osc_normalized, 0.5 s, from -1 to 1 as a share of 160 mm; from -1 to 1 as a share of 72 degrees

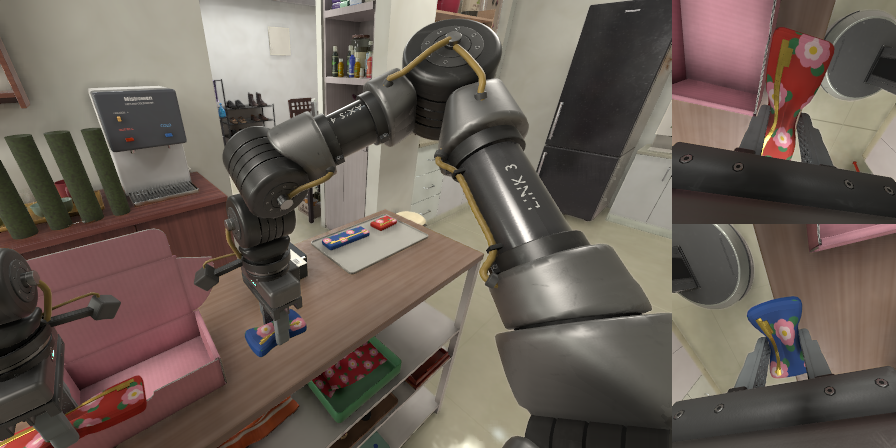R 467 -197 1007, 0 0 -100, 100 0 0, 35. L 499 81 998, 0 0 -100, -100 1 0, 33. Base. Head -38 28. Camera 122 -56 1394, 70 -54 -47, -62 -79 0

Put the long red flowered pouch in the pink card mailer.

[0.000, 0.000, 0.000, 0.000, 0.000, 0.000, 0.37, 0.499, -0.402, -0.247, 0.002, -0.002, -0.023, 0.41, 0.000, 0.000, 0.000, 0.000, 0.000]
